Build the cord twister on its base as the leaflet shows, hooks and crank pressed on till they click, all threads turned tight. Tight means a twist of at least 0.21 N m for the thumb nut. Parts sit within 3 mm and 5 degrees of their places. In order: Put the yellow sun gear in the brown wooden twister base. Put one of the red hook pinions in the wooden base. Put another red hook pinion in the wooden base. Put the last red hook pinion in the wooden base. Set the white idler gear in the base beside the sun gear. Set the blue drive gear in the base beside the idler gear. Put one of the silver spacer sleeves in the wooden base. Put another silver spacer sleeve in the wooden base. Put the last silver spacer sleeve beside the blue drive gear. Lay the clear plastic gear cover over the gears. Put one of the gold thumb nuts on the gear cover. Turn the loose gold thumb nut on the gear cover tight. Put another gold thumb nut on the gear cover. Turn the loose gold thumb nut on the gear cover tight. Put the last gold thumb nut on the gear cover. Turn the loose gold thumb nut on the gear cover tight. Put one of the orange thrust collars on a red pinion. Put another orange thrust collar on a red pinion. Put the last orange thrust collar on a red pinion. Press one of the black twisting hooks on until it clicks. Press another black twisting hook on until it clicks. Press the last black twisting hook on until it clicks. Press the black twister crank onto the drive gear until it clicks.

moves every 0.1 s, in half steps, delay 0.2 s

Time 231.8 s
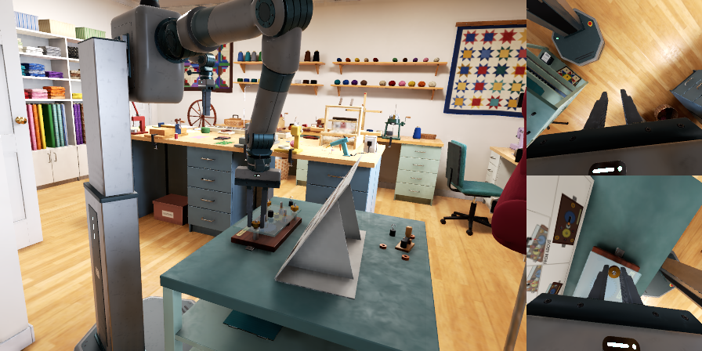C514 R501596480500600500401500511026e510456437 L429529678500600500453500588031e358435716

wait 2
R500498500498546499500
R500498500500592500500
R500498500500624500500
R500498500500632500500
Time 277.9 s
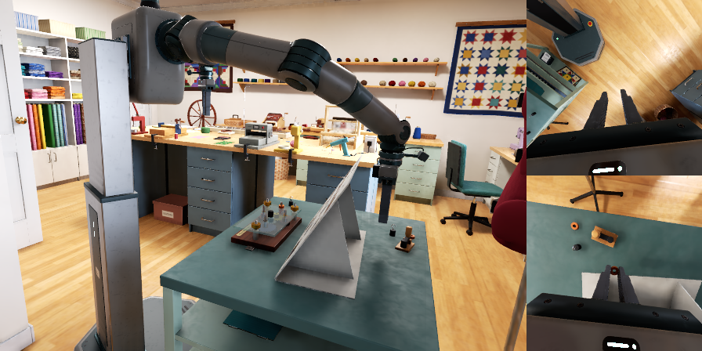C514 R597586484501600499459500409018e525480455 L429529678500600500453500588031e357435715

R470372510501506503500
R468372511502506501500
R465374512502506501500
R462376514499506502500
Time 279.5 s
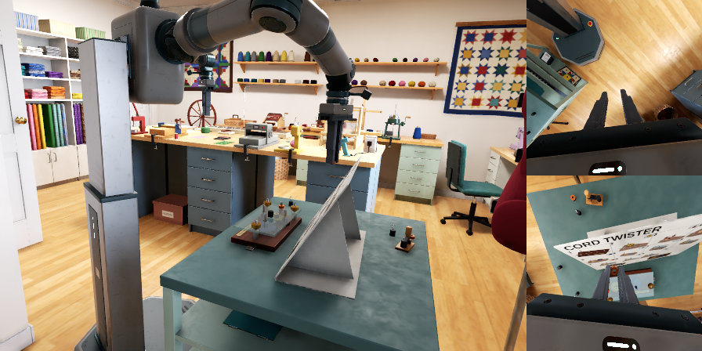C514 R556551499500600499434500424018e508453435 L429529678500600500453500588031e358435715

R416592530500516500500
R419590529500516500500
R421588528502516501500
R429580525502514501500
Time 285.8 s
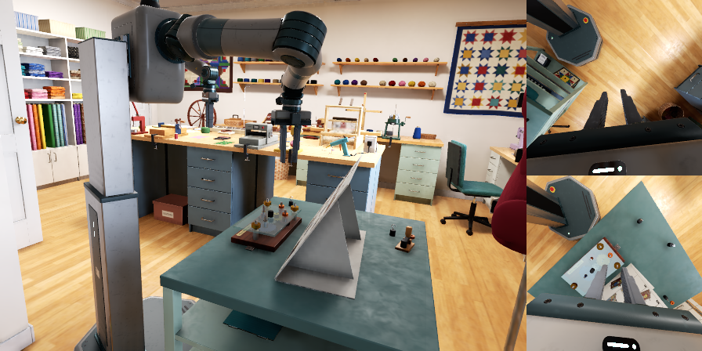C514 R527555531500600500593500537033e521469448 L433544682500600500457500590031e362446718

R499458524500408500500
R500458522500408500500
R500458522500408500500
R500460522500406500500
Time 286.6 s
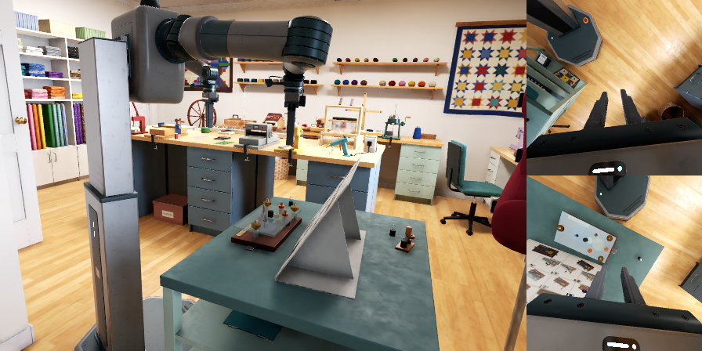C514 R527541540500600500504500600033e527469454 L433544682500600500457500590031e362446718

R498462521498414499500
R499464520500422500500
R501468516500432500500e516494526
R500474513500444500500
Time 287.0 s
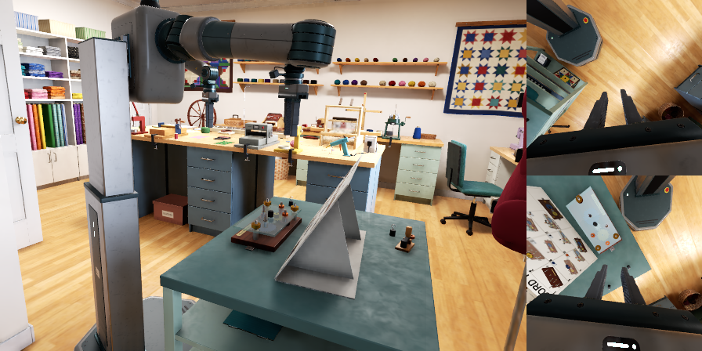C514 R528534544500600500451500587033e530470459 L433544682500600500457500590031e362446718

R498482508500464500500
R496492503500482500500
hold
hold
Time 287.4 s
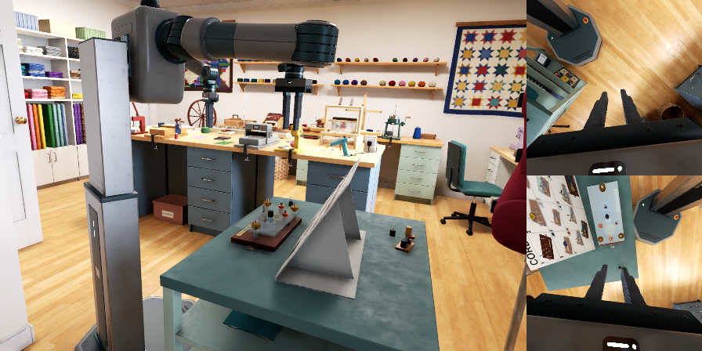C514 R528529547500600500423500564033e532469462 L433544682500600500457500590031e362446718

hold
hold
hold
R498500499 L498500499
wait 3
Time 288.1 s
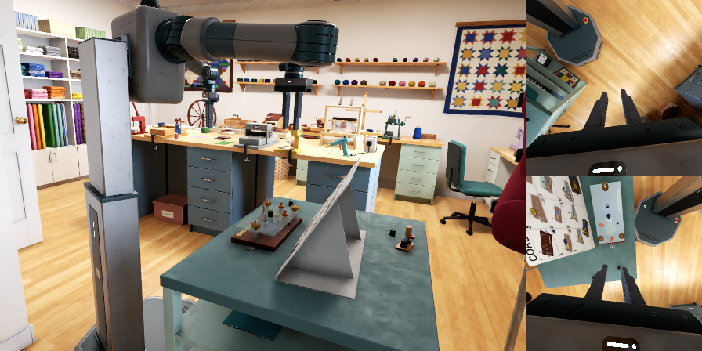C514 R528529547500600500422500562033e532469462 L433544682500600500457500590031e362446718

hold
B500500497
B501501492
B502502486
B502503480
B503504474
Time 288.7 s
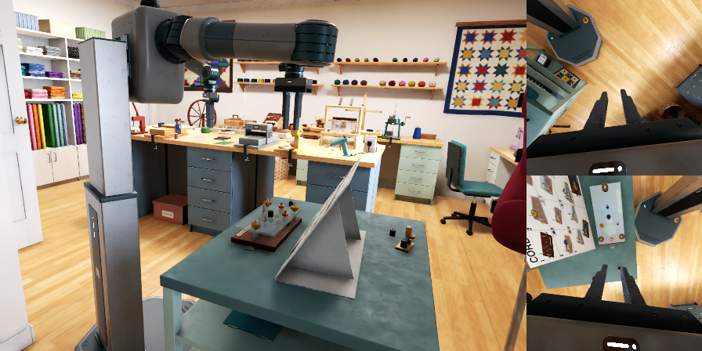C514 R528529545500600500422500563033e531469461 L434544682500600500458500591031e364446718

B503505469
B504505463
B505506458
B505507453
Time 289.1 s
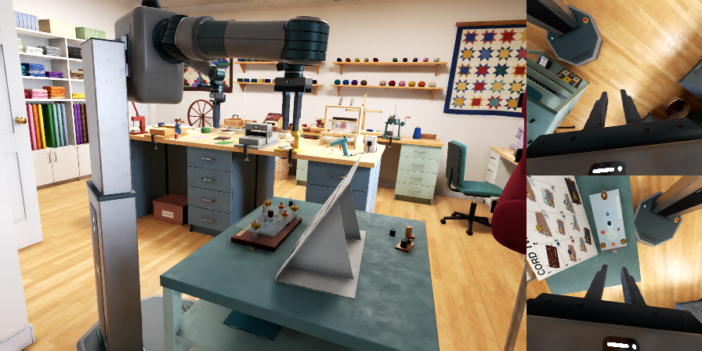C514 R527529537500600500427500569033e524469453 L444544680500600500465500594031e376446722

B505507448
B506508443
B507509438
B508509434
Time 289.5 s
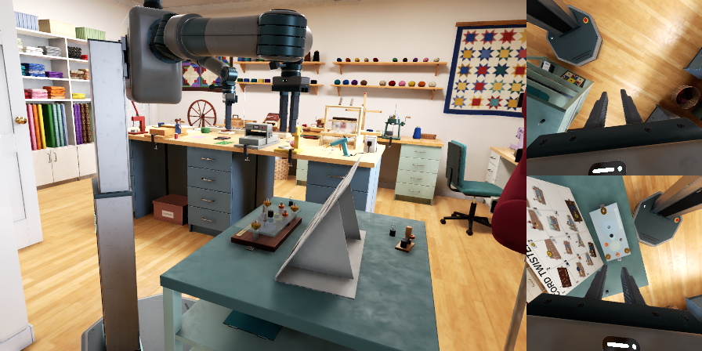C514 R523529522500600500437500578033e508469438 L460544675500600500479500598031e399446726

B508509431
B508510428
B509511424
B509511422
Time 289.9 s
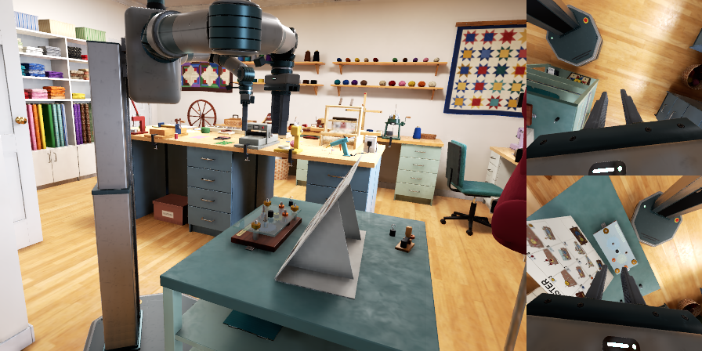C514 R514529502500600500454500589033e483469423 L483544664500600500498500600031e433446726

B509511420
B509511418
B510511415
B510512414
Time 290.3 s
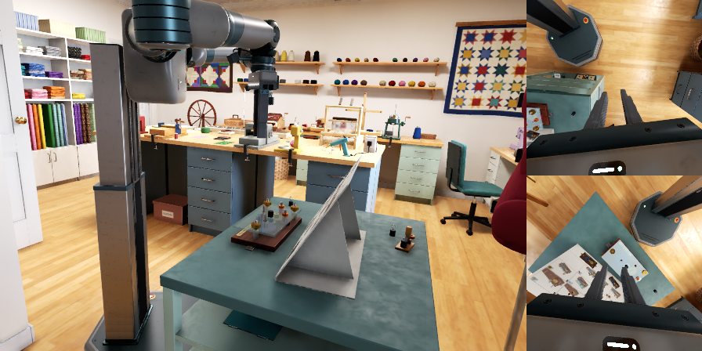C514 R499529480500600500476500597033e450469411 L506544646500600500521500598031e471446717

B510512414
B510512414
B510511414
B510512414
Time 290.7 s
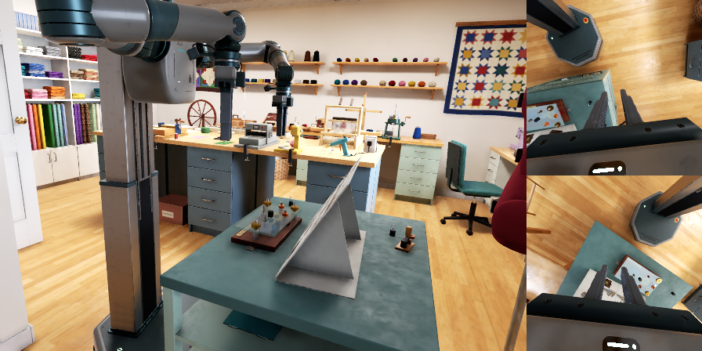C514 R477529461500600500501500600033e412469407 L526544619500600500546500589031e511446697

B510512415
B509511417
B509511419
B509511420
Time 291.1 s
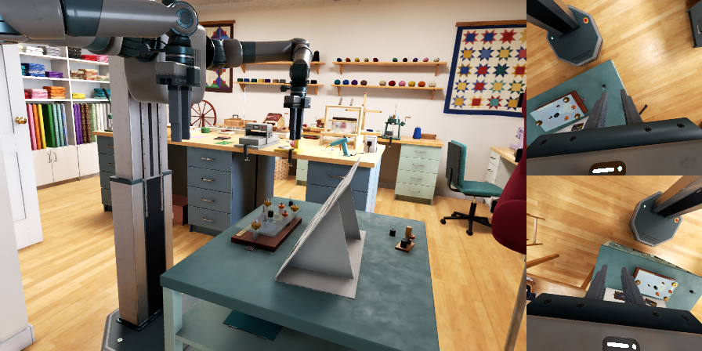C514 R450529449500600500527500596033e374469412 L538544589500600500567500574031e544446668

B509511422
B509510426
B508510429
B507509433
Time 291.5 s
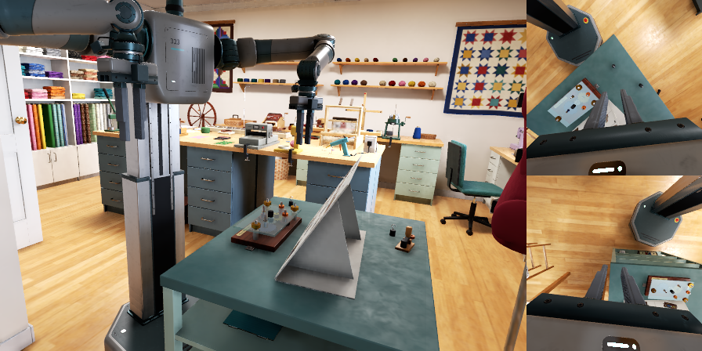C514 R423529444500600500549500587033e340469427 L542544559500600500583500556031e567446634

B507509437
B507508441
B506508445
B505507450
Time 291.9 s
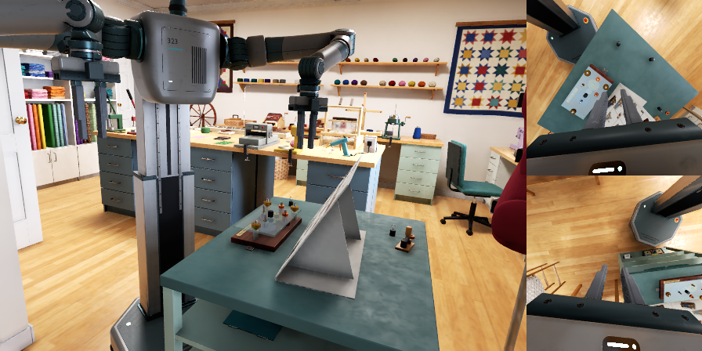C514 R400529445500600500566500575033e316469445 L540544533500600500592500538031e579446602

B505506455
B505505460
B504505465
B503505471
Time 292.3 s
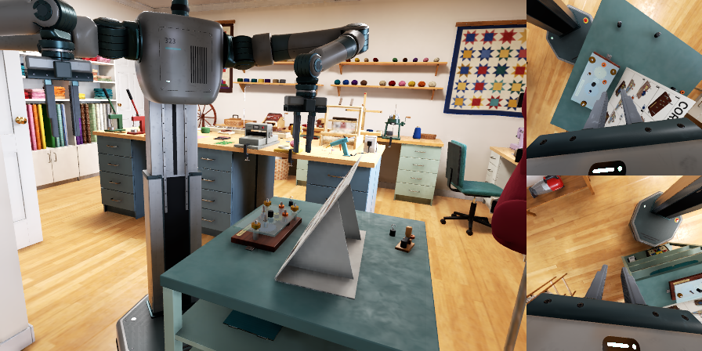C514 R383529448500600500577500564033e300469461 L535544514500600500597500523031e584446576

B502504477
B502502483
B501501488
hold
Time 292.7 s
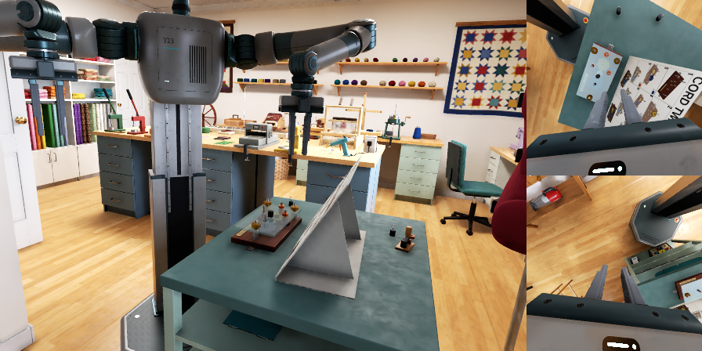C514 R374529451500600500582500557033e292469472 L531544503500600500599500515031e586446561

hold
hold
hold
hold
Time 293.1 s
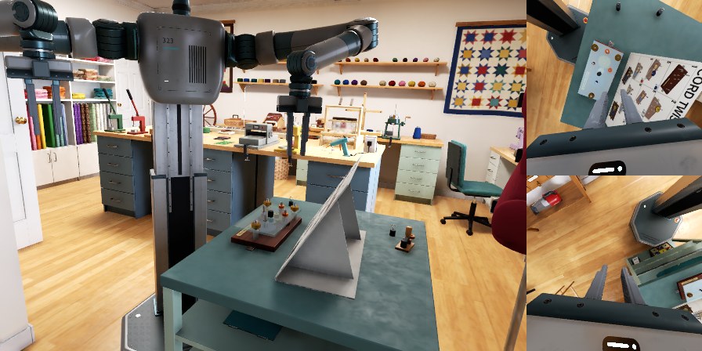C514 R371529453500600500583500555033e290469475 L529544501500600500599500512031e586446557

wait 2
L522494504500490500509
L547488504500480500500
L573484505500468500500
L589482506500462500500
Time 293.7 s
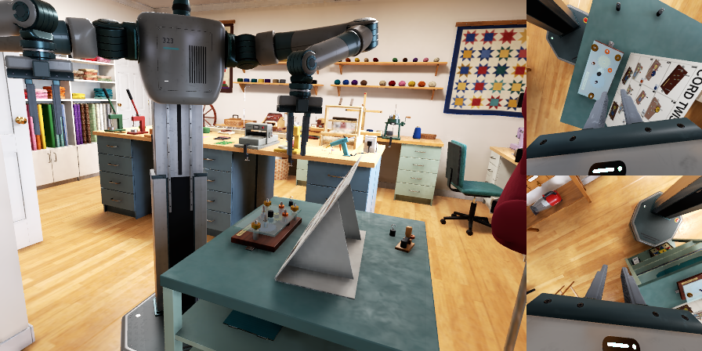C514 R371529452500600500583500555033e290469475 L530544501500600500599500514031e586446558

L599480507500456500500
L602478506500454500500e511500563
L605476505501454498500e508500555
L605478505501454498500e505498547
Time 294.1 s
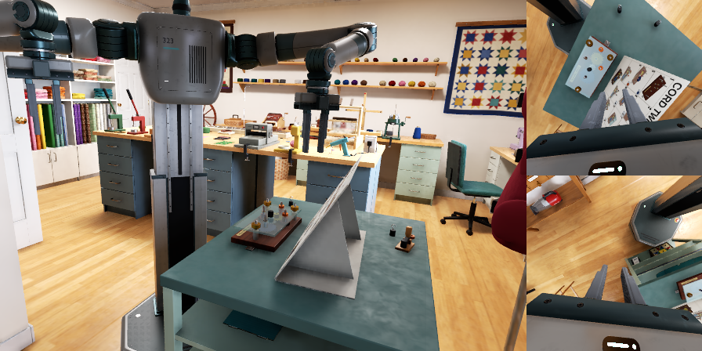C514 R371529453500600500583500555033e290469475 L545541502499600500594501535040e589447570

L605478505499454497500
L605480505499452497500
L604486507501454498500
L604492507500454500500
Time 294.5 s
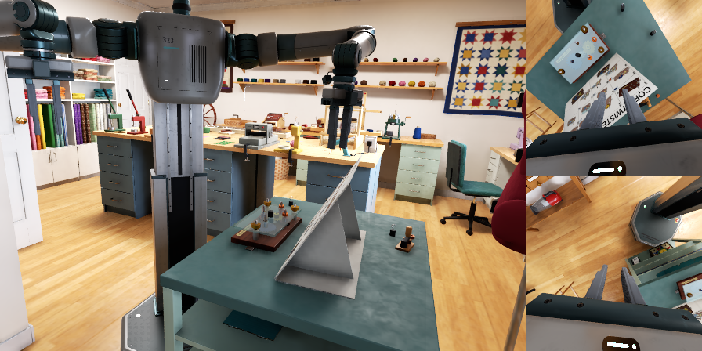C514 R371529453500600500583500555033e290469475 L563538502499600500580500560040e590447580

L602508506501454498500
L600526505499456497500e501510503
L592554503499458497500
L585578504499462497500e502532483
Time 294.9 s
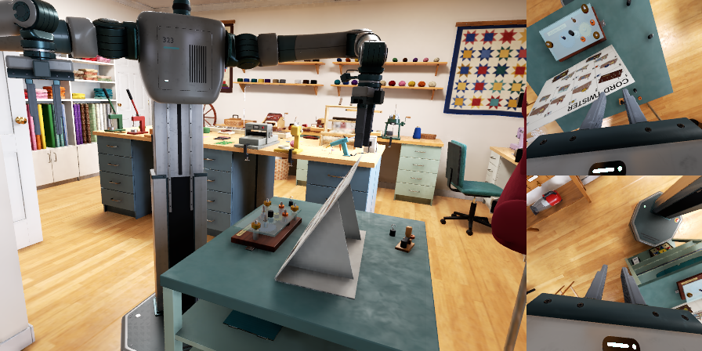C514 R372529453500600500583500555033e290469475 L582536503499600500559500580040e590449586

L576598504499466497500e503546477
L573610505499468497500e502548465
L572614504498468499500
L572616504498468499500
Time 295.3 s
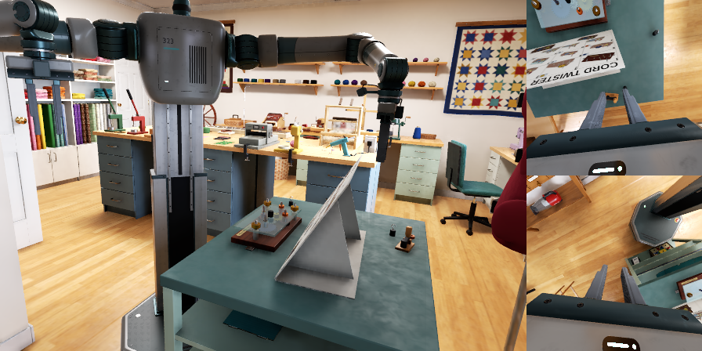C514 R372529453500600500583500555033e290469475 L598549503500600500538500592040e591454584

L570614504498468499500
L570614504499470497500
L568612503499470497500
L565610504499470497500
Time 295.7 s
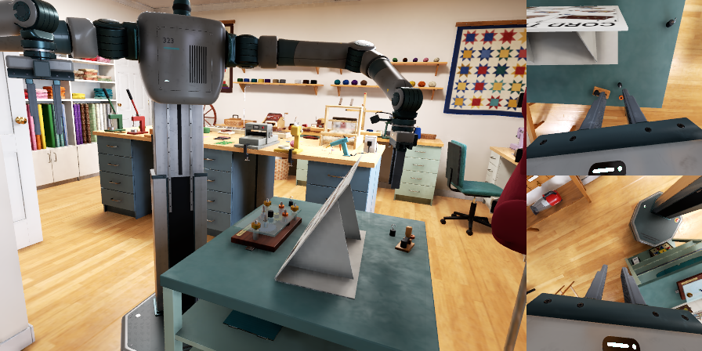C514 R372529453500600500583500555033e290469475 L611569504499600501519500598040e590462577

L561602504499472497500
L555592503499476497500
L546578503499480497500
L535562502499484497500
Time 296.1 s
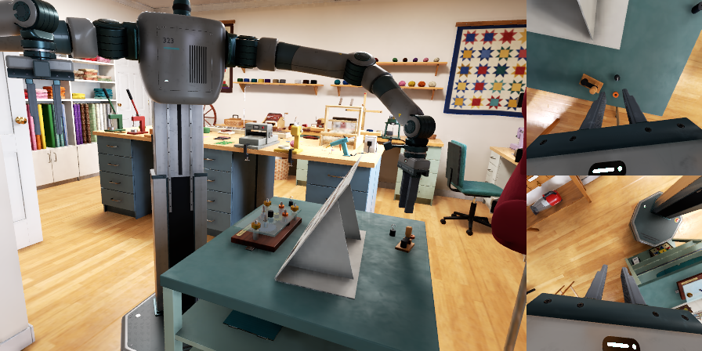C514 R372529453500600500583500555033e290469475 L623589504499600501500499600040e588475566

L520538501499490497500
hold
hold
L499498502498500499500
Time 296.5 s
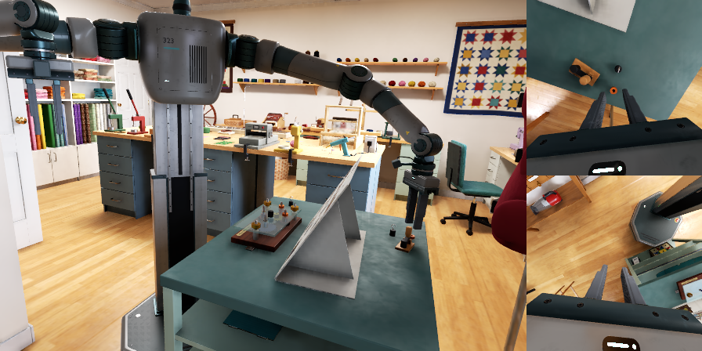C514 R372529453500600500583500555033e290469475 L631601505500600501489499599040e584486558

hold
hold
hold
hold
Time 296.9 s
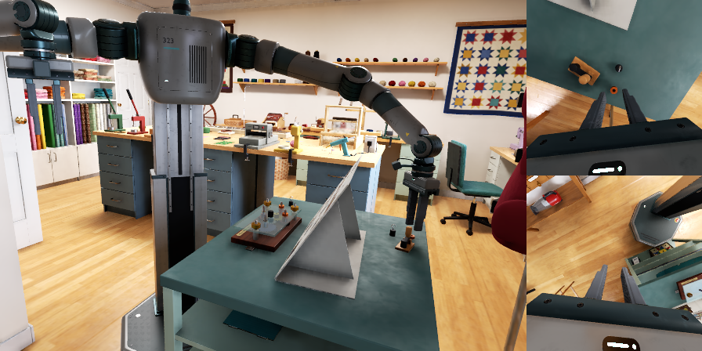C514 R372529453500600500583500555033e290469475 L631601505500600500489500599040e584487558

hold
hold
hold
L496496500
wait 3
L497510501
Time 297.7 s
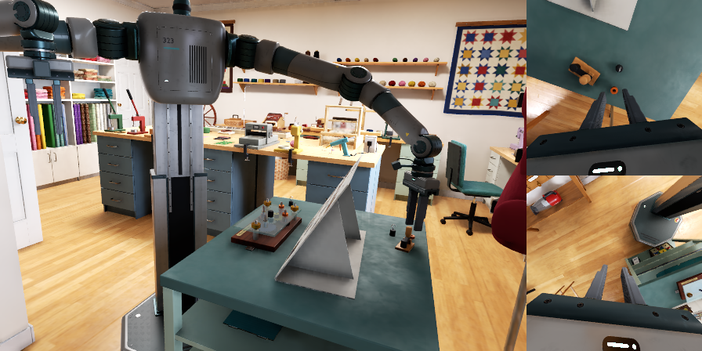C514 R372529453500600500583500555033e290469475 L631601504500600500489500599040e584486558

L496522500
L496534500
L496536500
L496532500
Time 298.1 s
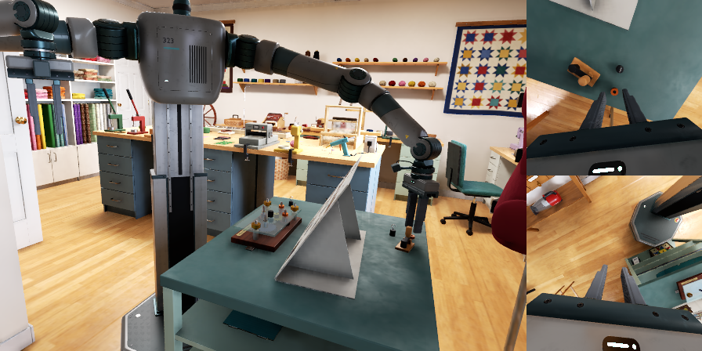C514 R372529453500600500583500555033e290469475 L630604504500600500489500599040e583488557

L496524503
hold
hold
L499498502
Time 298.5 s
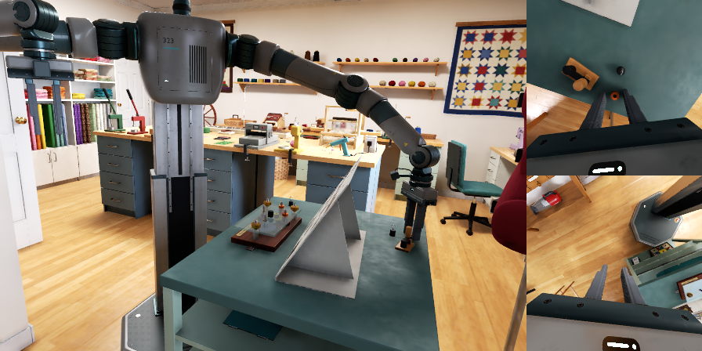C514 R372529452500600500583500555033e290469475 L630610504500600500489500599040e580494554

L499498502500500500460
hold
hold
hold
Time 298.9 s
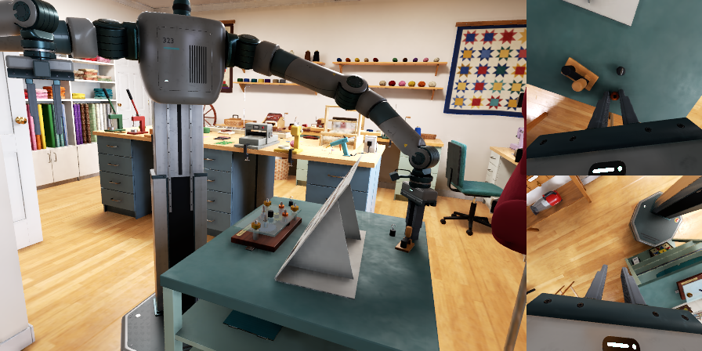C514 R372529453500600500583500555033e290469475 L630610504500600500489500599019e580494554

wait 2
L496476512e513472509
L495456524e527446536
L488444552
L476450580
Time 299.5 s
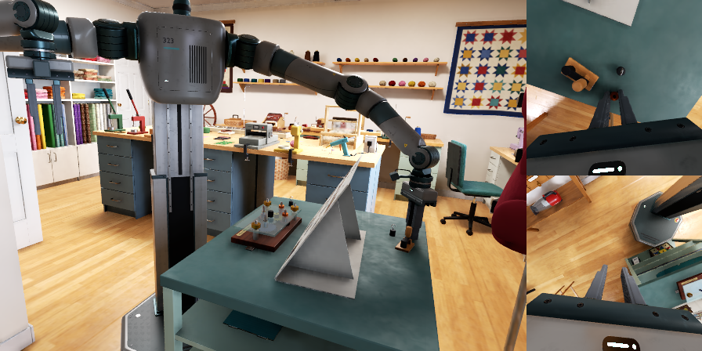C514 R372529453500600500583500555033e290469475 L630609504500600500489500599019e580493554

L463458602
L451462612
L434466610
L422468602
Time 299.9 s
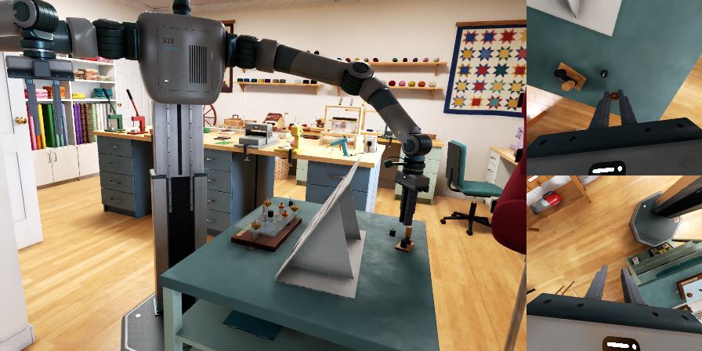C514 R372529453500600500583500555033e290469475 L627601516501600500489500599019e588480571

L409468589
L397466576
L386466559
L378468544
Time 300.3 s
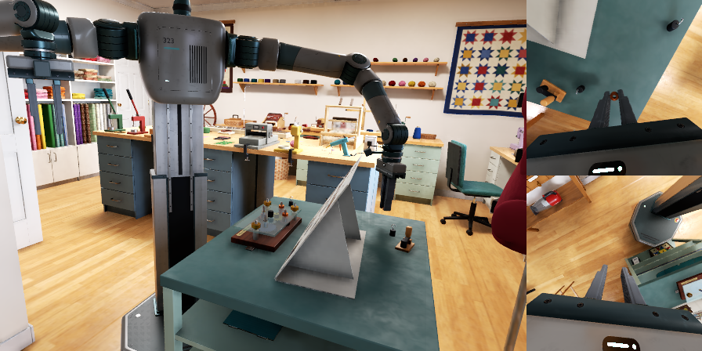C514 R372529453500600500583500555033e290469475 L614595534501600500489500599019e590471593

L374468529
L372472514
L369476502
L368480492
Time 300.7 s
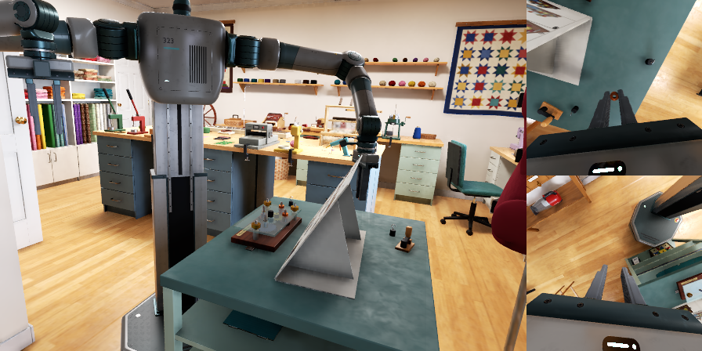C514 R372529453500600500583500555033e290469475 L594590543501600500489500599019e589468608

L368484483
L368488477
L368494472
L369496466e508524408
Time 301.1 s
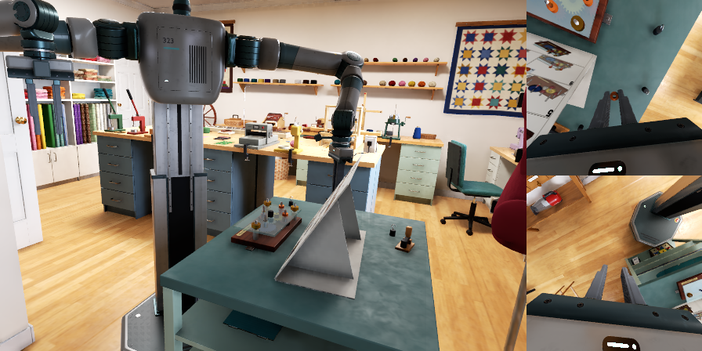C514 R372529453500600500583500555033e290469475 L571586542500600500489500599019e589468608

L371498463e505526391
L373498459e500530379
L375498455e492538373
L374500453e483544364
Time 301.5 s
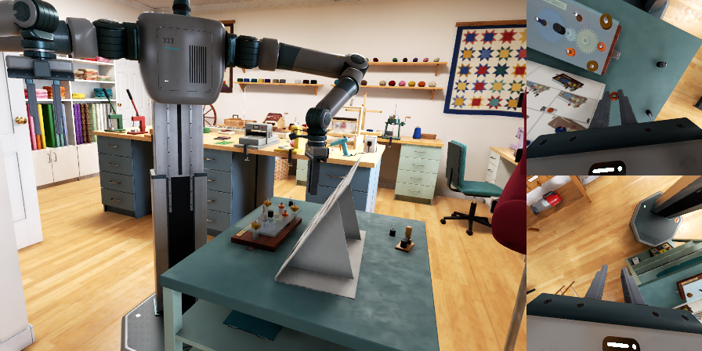C514 R372529453500600500583500555033e290469475 L548585536500600500489500599019e590472593

L378500453e474546364
L384502451e465546364
L397504455e460544379
L411510460e457542394
